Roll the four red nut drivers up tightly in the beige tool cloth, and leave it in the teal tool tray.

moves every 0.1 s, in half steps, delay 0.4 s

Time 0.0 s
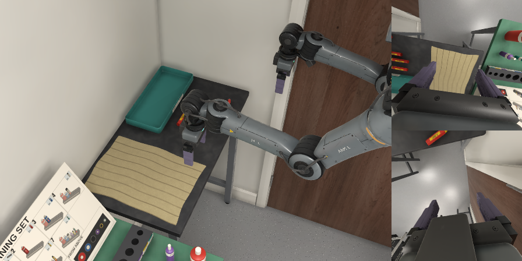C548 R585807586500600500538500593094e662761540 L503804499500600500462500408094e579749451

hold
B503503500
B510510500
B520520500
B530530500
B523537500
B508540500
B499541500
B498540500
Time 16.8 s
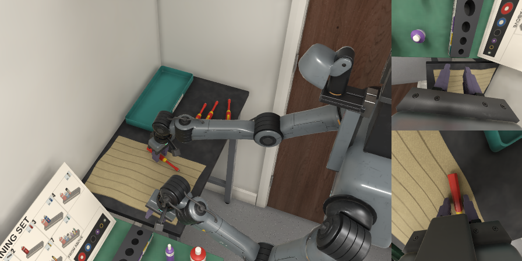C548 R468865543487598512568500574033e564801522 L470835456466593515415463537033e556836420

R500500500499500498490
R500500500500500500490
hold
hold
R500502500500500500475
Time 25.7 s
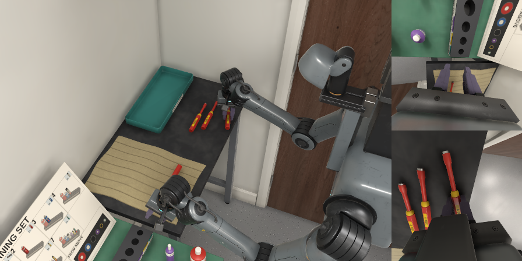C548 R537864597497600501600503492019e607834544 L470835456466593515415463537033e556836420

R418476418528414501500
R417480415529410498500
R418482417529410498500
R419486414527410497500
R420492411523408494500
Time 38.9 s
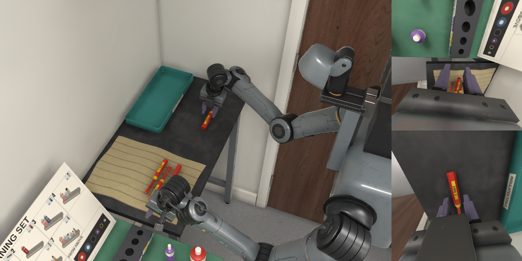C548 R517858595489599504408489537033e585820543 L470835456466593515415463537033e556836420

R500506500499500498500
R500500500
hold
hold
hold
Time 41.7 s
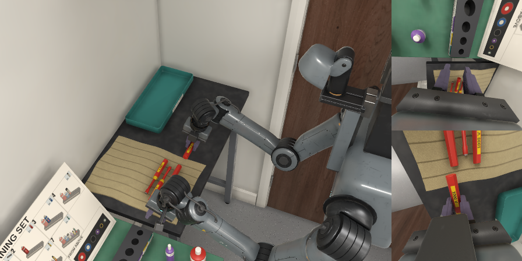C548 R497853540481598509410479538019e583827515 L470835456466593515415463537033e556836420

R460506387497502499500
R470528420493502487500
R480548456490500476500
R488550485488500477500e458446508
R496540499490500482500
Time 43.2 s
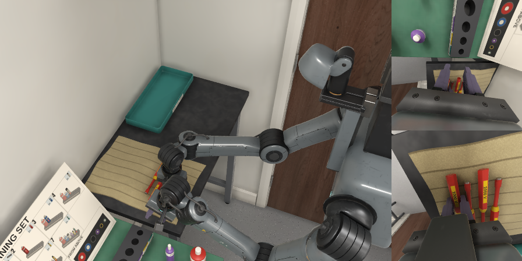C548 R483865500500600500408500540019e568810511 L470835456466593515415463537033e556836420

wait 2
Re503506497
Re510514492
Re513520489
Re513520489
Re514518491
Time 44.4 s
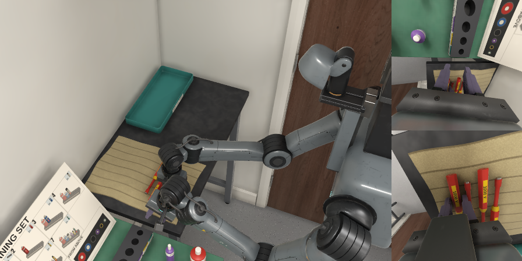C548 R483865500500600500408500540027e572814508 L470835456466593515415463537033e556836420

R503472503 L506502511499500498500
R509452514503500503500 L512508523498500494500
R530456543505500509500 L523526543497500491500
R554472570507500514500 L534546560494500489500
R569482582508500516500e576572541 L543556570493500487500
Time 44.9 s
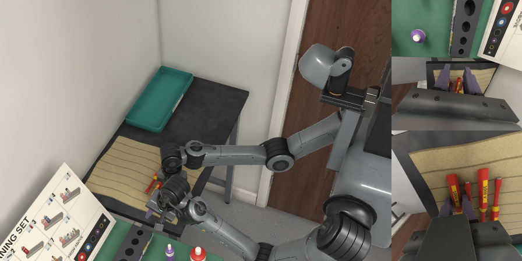C548 R483864500500600499408500540027e573816507 L470835457466593515415463537033e556836420

R567488576507500514500 L543556570495500485500
R552498552 L542554570494500483500
R538508529 L538548565494500483500
R524510513 L530536549495500487500
R515508505499500498500 L522524533497500492500
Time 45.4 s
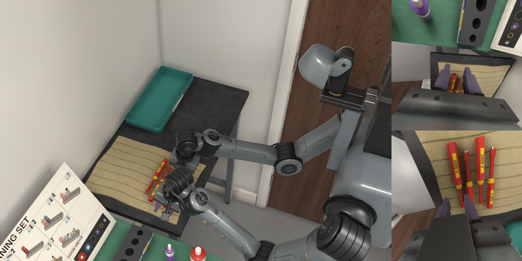C548 R495854515488599505409487540034e589831515 L479846471476596510412474539033e558836422

L510512516
L501502504
L500498500500500500500
hold
R500506500499500498500 L500506500499500498500
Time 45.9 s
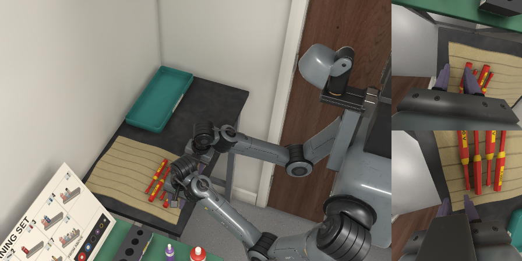C548 R503856522487599506409486539034e594835516 L487856485487599506409486539033e558835427

R500526500497500491500 L500526500497500491500
R498544501492500484500 L499544498492500484500
R498546501492500484500 L499546498492500484500
R498540501493500487500 L500538500495500487500
R500522500497500492500 L502522499497500492500
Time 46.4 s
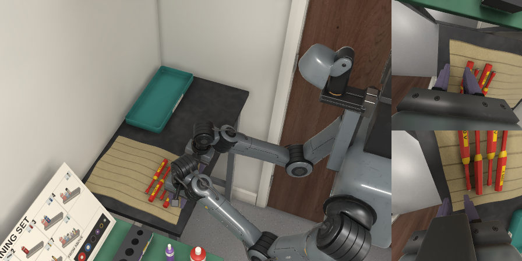C548 R503857521488599505409487540034e594835515 L487857485489599505409488539033e558834428

R502506499
R504508499 L504510499
hold
R504508499499500498496 L504510499500500500496
R504506499 L504508499
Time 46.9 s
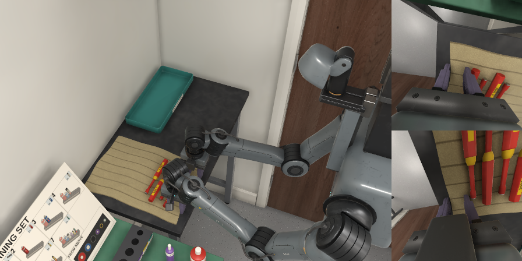C548 R502866522500600500408500540034e590832514 L487865485500600500408500540033e556832430

R504504499 L504506499
R504504501500500500496
L504506499499500498496
R504504499499500498496
L503506497500500500496
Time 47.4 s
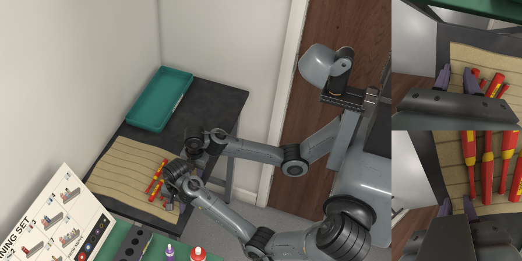C548 R502866522500600500408500540031e590832514 L487865485499600500408499540029e556832430

R504504499500500500496
L504506499500500500496
R504504499500500500496 L504506499
L504506499499500498496
R504504501499500498496
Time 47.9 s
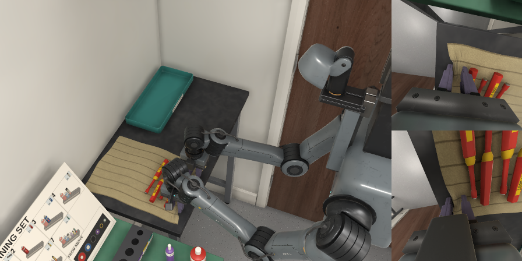C548 R502866522500600500408500540020e590832514 L487865485500600500408499540022e556832430

L503506497500500500496
R504504499500500500497
L504506499500500500497
R504504499499500498497
L503506497499500498497
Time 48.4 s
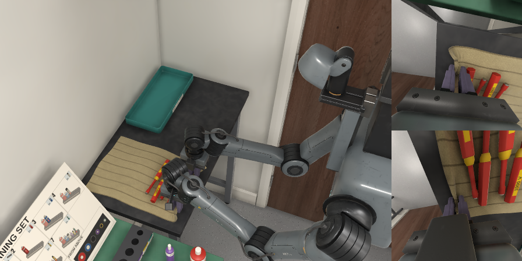C548 R502866522500600500408500540012e590832514 L487865485500600500408500539011e556832430

R504504501500500500500
hold
hold
R501502502 L502504499501502502500
R493484505502500506500 L492486503502502506500
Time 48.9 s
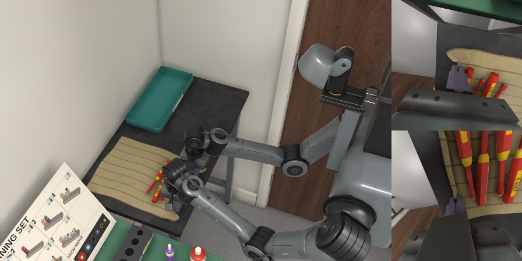C548 R502866522500600500408500540005e590832514 L487865485500600500408500539002e556832430

R482466509506500511500 L481466507504500511500
R465454516507500514500 L465454514507500514500
R452452521508500516500 L450454522509500518500
R441460525509500520500 L439460526509500520500
R436472529509500520500 L433472528509500520500
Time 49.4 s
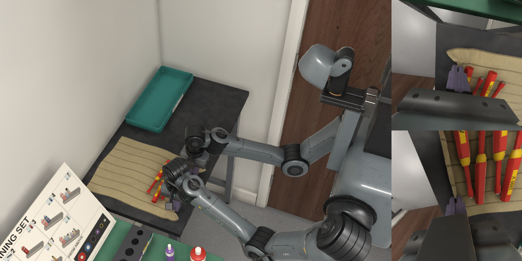C548 R501862522496600502408495540005e590832515 L485862486496600502408495540002e555832430

R432486530507500521500 L430486531507500521500
R428496532507500521500 L428496532507500521500
R430504531509500520500 L430504529509500518500
R434506530509500518500 L433508528508500516500
R440508528505500515500 L437508526507500514500
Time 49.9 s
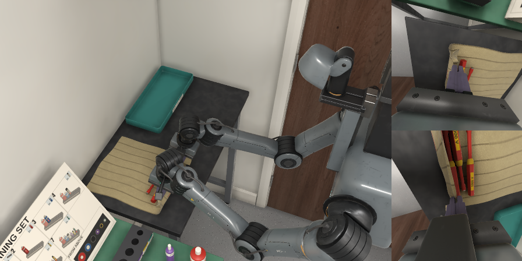C548 R484853529478597509411476539005e583826520 L469853493478597509411476539002e546825431

R443510526505500513500 L443510524507500513500
R449514524503500509500 L450514522506500511500
R458520519502500506500 L457520517503500508500
R467526514501500504500 L465524514
R478528510 L476528511
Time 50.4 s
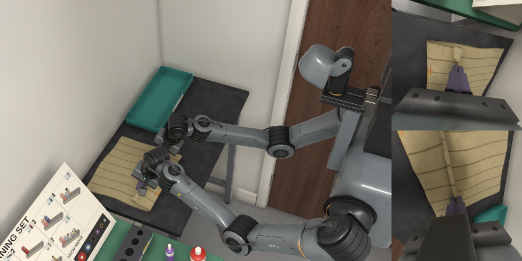C548 R467854537464592515416461536005e576818525 L451855501464592516416461537002e537816432

R497530503498500494500 L496530501498500494500
R517528494495500485500 L518528491495500487500
R535518486490500478500 L535518486490500478500
R546508480488500470500 L546510480488498470500
R550506480486500467500 L548504479486500467500
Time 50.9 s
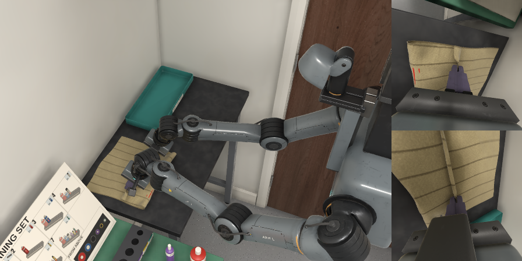C548 R459861541463591516416460536005e570810525 L443861504463592516416460537002e532807437

R548504479486502467500 L548502479484500467500
R548504479488500470500 L548502479486500471500
R546502480491500475500 L548502479489500476500
R542502481495500485500 L543502483495500487500
R533500486 L533502484
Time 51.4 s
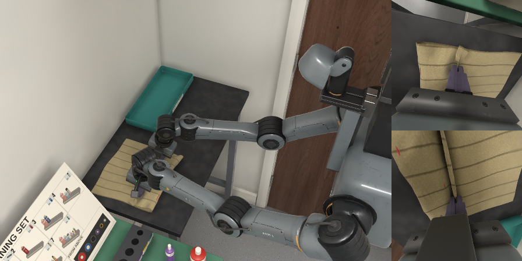C548 R471864535488599505409487540005e567806523 L455864499489599505409488539002e531803440

R521502493 L520502491499500498500
hold
hold
hold
hold
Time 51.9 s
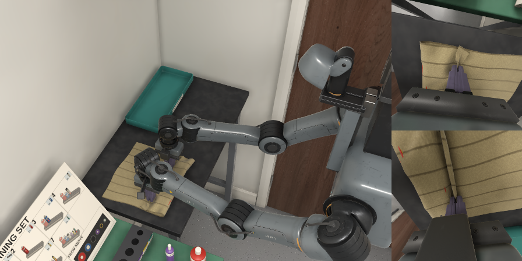C548 R481865531500600500408500540005e570811521 L465865495500600500408500540002e535809439

R502500499500500500510 L502502499498500501513
hold
R500500500 L497500499500500500500
hold
L500500500
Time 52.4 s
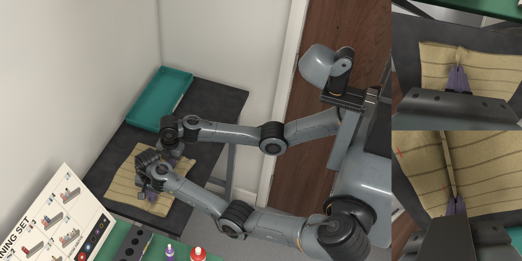C548 R480864531500600500408500540005e570811521 L464865495500600500408500540002e535809439

hold
hold
hold
R498478501501500504500 L498476501501500504500
R493456505505496509500 L494456502503504509500
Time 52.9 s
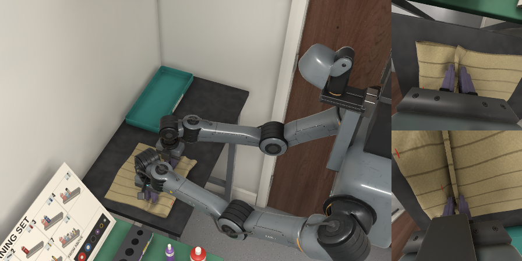C548 R480864531500600500408500540015e570811521 L464865495500600500408500540015e535809439

R481454513511480513500 L480454505503520516500
R471462521516464516500 L466462506500536523500
R462470526519454519500 L455470510499546528500
R461478528522448520500 L452480508499552528500
R462484526523446517500 L455484510497554529500
R462486526523446517500e507500525 L455486510497554529500e487500475
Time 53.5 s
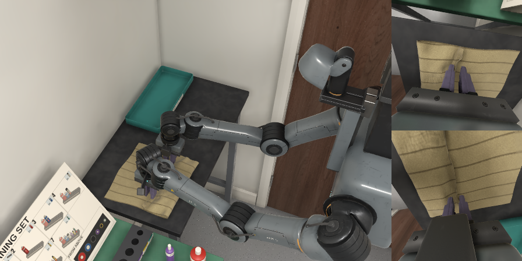C548 R478856533492600505405491530015e571812522 L461856496491600502413491549015e535810437

R462488526525448517500 L455488511495552529500
R464492523529450515500 L459492510492550530500
R466496523532450512500 L461496509488550532500
R467500520533452510500 L461500509485550531500
R468504518535452509500 L463504511483548531500
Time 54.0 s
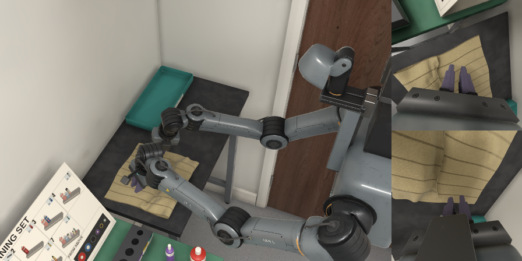C548 R467851541469594517406473477015e572812530 L448851498467594511453474584015e530809431

R470506517536452511500 L465504510482546534500
R472508516537454510500 L468508511482546534500
R472506516537458508500 L470508512482544532500
R474504511528466507500 L475506509486534526500
R484504508519476506500 L483502506490524519500
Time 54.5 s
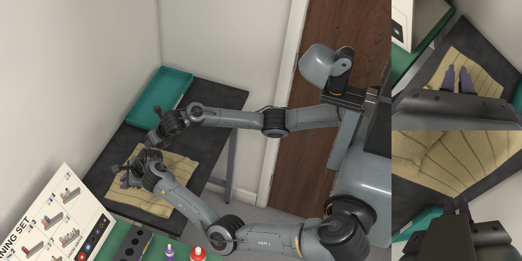C548 R457850546449582526432481429015e574808541 L438851502446582519505481598015e524805423

R493502505510488503500 L492502503495512510500
R498500501503496501500
hold
hold
R491514510500500500525 L487514500500500500525
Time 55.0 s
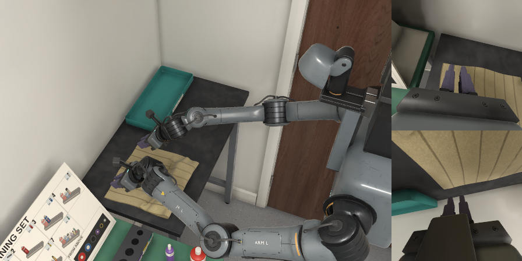C548 R451852549436571528459500409015e575805547 L431852504435571527539500592015e521803419

R481528519 L476528498
R476534523 L472534499
R478538521 L472538499
R488536513 L485536499
R498530505 L496528499
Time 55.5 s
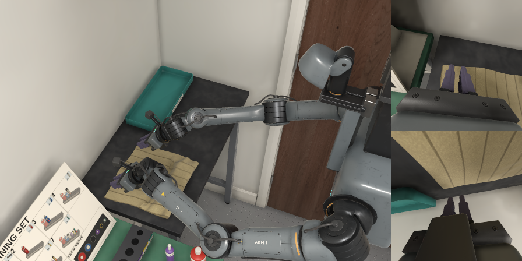C548 R450855551435571528460500408015e573803545 L429855504435571528540500592015e521802421

R501518502 L502518499
hold
L501506497
hold
hold
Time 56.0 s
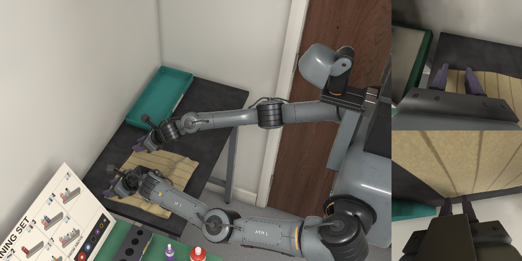C548 R446863555435571528460500408039e568800539 L424863504435570528540500592040e523799429

hold
R501504497500500500495 L504506501499500498495
R501504496 L505506502
R500504494 L506506504
R499504492 L506506506
R501504491499500498495 L506506506499500498504
R501504491 L506506506499500498504
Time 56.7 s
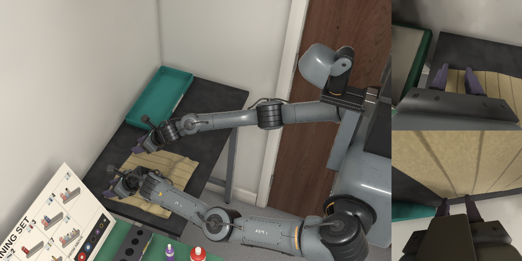C548 R445863555435570528460500408040e568801538 L424863504435570528540500592040e523799429

R499504492499500498495 L508506506500500500504
R499504492 L508506504500500500504
R501504491498500501495 L505506502499500498504
R502504493 L506506504499500498504
R502504493500500500495 L506506506499500498504
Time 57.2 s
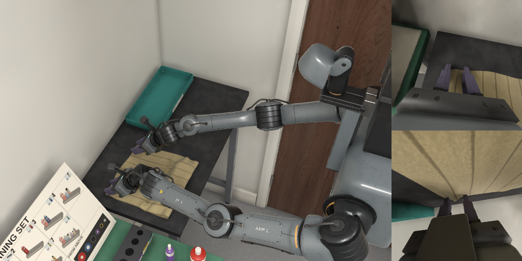C548 R444863553435571528460500408027e567799536 L425863506435570528540500592028e524799431

R499504492 L508506506499500498504
R501504496499500498495 L507506502500500500504
L504506499500500500504
R504504499500500500497 L503506497499500498504
L504506499499500498504
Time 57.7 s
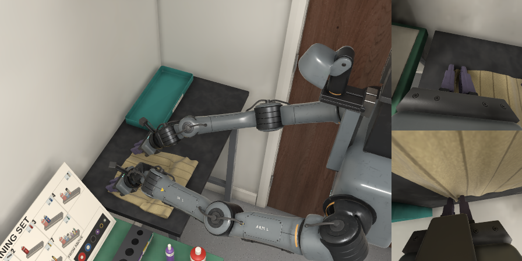C548 R444863551435570528460500408017e566799535 L426863508435571528540500592012e524798433

R504504499499500498497
L503506497499500498504
hold
hold
R513482493 L513482493
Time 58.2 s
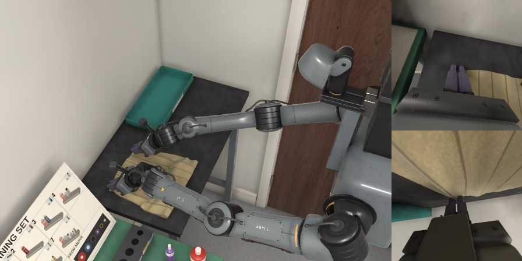C548 R444863551435570528460500408007e566799535 L426863508435570528540500592007e524798433

R524458489e537532551 L524458489e488532434
R534440488 L533442486
R541432484 L540434482
R554430479 L551430476
R569434474 L563432467
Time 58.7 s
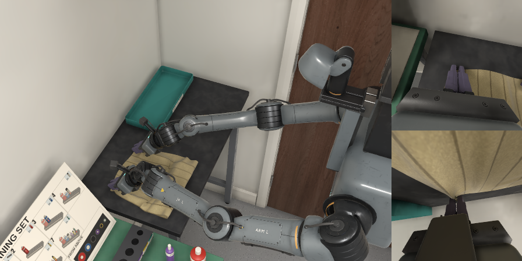C548 R446859550435571528460500408007e570803540 L429859507435571528540500592006e523801426

R580440470 L574438463
R584444468 L580446461500500500504
R590456466e549560487 L585458458500500500504e538556470
R596474464 L588472454499500498500
R601494460498500494500 L596492454496500495500
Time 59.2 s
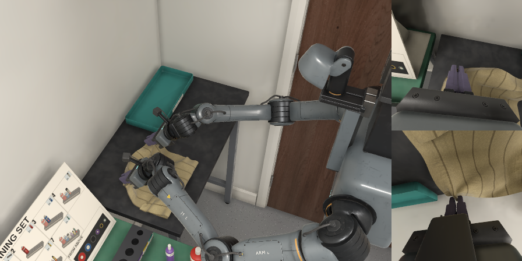C548 R463840543435571528460500408007e583812552 L444840499435571528540500592002e523810408

R598510459497500491500 L595510456495500491500
R592526461495502487500 L590526460493498487500
R587538463493502486500 L584538462493498486500
R580546468492500484500 L577548467492498484500e610552548
R568550470494500483500 L568552470491498482500e595536535
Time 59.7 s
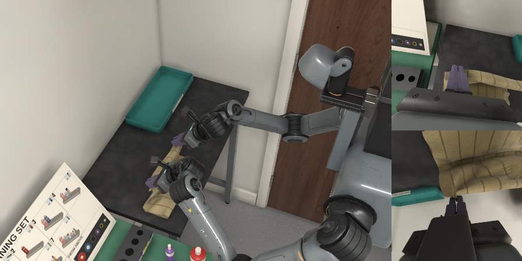C548 R490834533437573527461500408007e597830541 L469834487438573528541500591002e539828405

R557550474494500483500 L557550476492500484500e576524522
R550548478495500485500 L546548480493500487500e556520504
R542548481495502487500e539516478 L540546482494500489500e544518487
R536542483496502489500e535512492 L536542483494500489500e535514484
R531538487497500491500e528508490 L531538487497500491500e528508488
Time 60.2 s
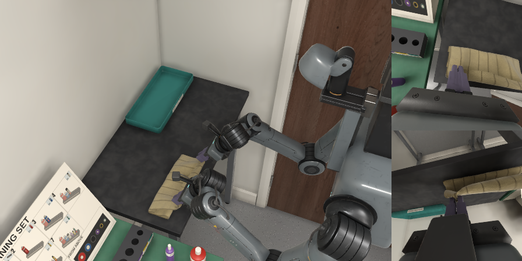C548 R510846524448583522461500408007e610842520 L489846478449583523540500592002e566841416

R526532489497500492500e522506490 L524532490497500492500
R514518493e513504495 L513518493
Re504502499 L504506499
hold
hold
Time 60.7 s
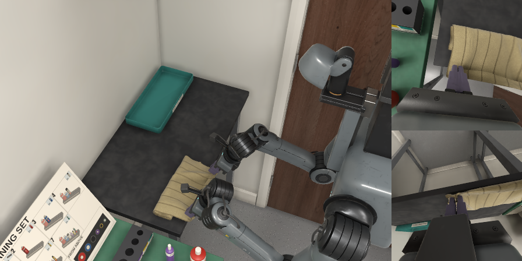C548 R520857520457588519460500408007e619845515 L499858474457588519540500592002e576845413

hold
R500500500500500500517 L502500499500500500522
hold
hold
hold
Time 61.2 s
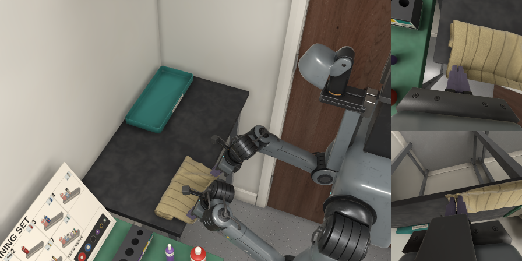C548 R521858520457588519460500408007e620846515 L499858474457588519540500592002e576845413

hold
hold
hold
hold
hold
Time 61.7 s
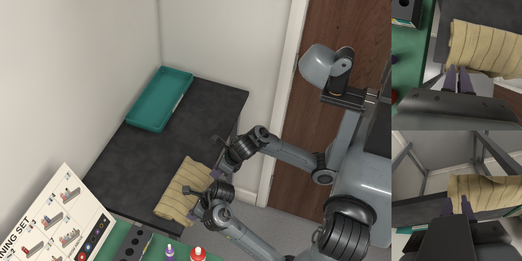C548 R521858520457588519460500408024e620846515 L499858474457588519540500592024e577845413

hold
hold
R500496500500500500520 L500496500500498500520
R505476502 L501476496
R508456506496506501500 L500456489501494497500e526494544
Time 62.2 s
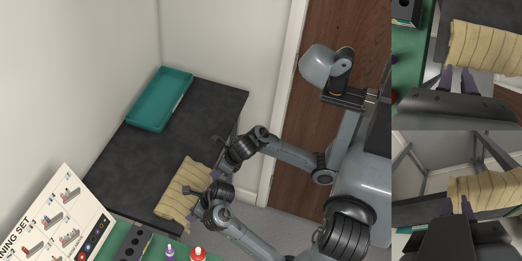C548 R521858520457588519460500408024e620846515 L499858474457588519540500592024e576845413

R502460512487526500500 L495460491509474490500e511496526
R493474517478546499500 L485472493516454484500e491496510
R485482518475554500500 L477480495517446483500e480494509
R483486519473558501500e476492511 L478486499519442481500e473494503
R485492518474558499500e476492517 L480492498517442481500
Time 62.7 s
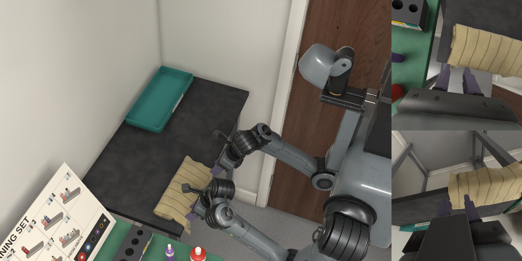C548 R522851521458589518452496412044e617845507 L499851472459589518531496595044e580844419

R484496516476558498500 L480496498515442482500
R479498514476558498500 L477498502514440480500
R479502514477560495500 L477504506512440481500
R477508514478560493500 L475508509510442480500
R477512512480558492500 L475512509508442480500
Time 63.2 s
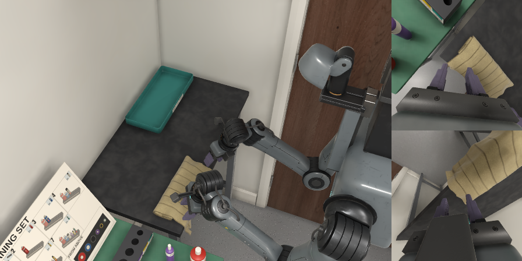C548 R517848526469594515414479454044e609842508 L493848471467594512475479594044e573842421

R476514511482558491500 L476512511506440481500
R478514510482556491500 L478514510506442481500
R482510509485546493500 L482510509505454483500
R487506505490532495500 L487508507504468488500
R494504500495518498500 L495504504502484495500
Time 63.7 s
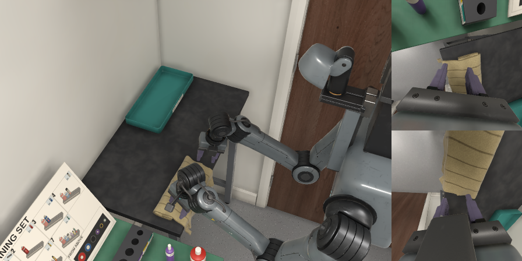C548 R511850529483598510403481513044e599838512 L487850474481598506424482562044e562837425

hold
R500500500
hold
hold
hold
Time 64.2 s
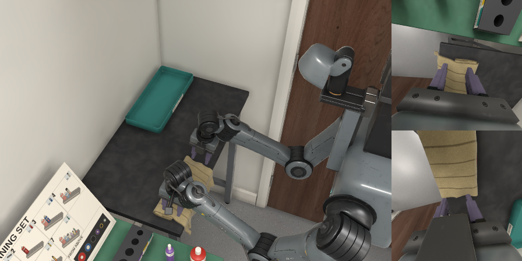C548 R508852531489599505409488540044e595835514 L484852475489599505409488539044e558835427

R500520500499500496500 L498518501498500494500
R499538503495500491500 L497538503497500491500
R499546504494500489500 L496546506494500489500
R497546503496500489500 L493546505494500489500
R497542503497500491500 L495540504497500491500
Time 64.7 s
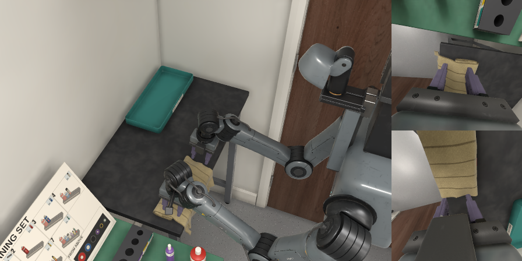C548 R508854531490599505409489540044e595835514 L484854475490599504409489540044e558834427

R499530503495500493500 L497530503497500492500
R501516502 L499516503
R500504500 L500506500
hold
hold
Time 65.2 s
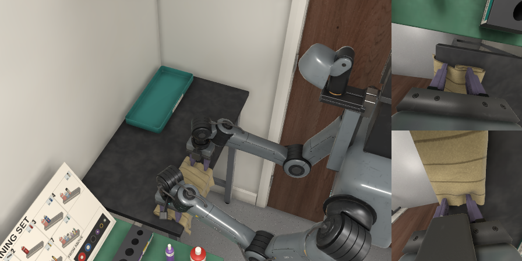C548 R507865532499600500408500540044e593834515 L482865476500600500408500540044e555832428

hold
R500504500499500498495 L500504500499500498495
R498504501
R498504501502500499495 L498506501500500500495
R498504501502500499495 L498506501500500500495
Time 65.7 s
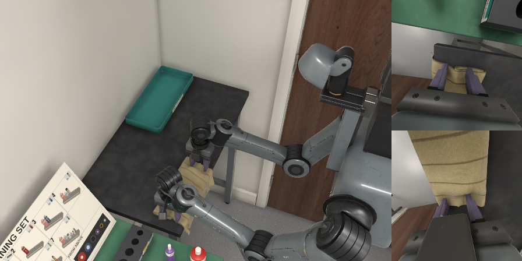C548 R507865532499600500408499540044e593834515 L482865477499600500408499540044e555833428

R500504500499498498495 L500504500499500498495
R498504501499500498495 L498504501499500498495
R498504501500500500495 L498506501499500498495
R499504503500500500495 L500506500499500498495
R501504502499500498495 L500504500499500498495
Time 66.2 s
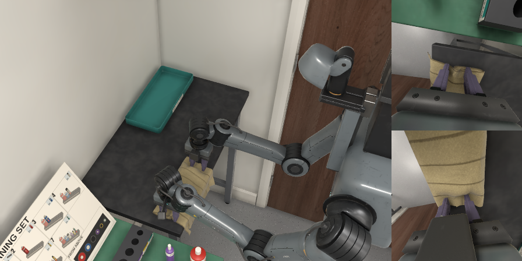C548 R506865532500600500408500540033e592833516 L481865477499600500408499540033e554832428

R500504500499500498495 L500506500498500501495
R498504501500500500495 L498506501498500501495
R498504501500500500495 L499504498499500498495
R500504500499500498495 L499506498499500498495
R502504499499500498495
